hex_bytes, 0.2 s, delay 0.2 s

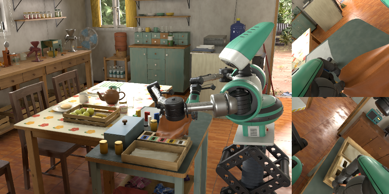R 273 645 1678, -1 100 0, -34 0 -94, 0, tips 15 39 125, 24 46 124, 6 48 126, -10 43 56, -22 42 51. L 86 646 1748, 1 100 -1, -36 0 -93, 0, tips 18 -55 120, 25 -68 125, 4 -32 116, -10 -43 56, -22 -41 51. Base. Camera 1594, -1 29 96, 100 2 0

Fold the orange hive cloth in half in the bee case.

82D6E98A0800800800FFF8008008008008008008008008008008008008008008008216EE8B2800800800FFF800800800800800800800800800800800800800800800800800800
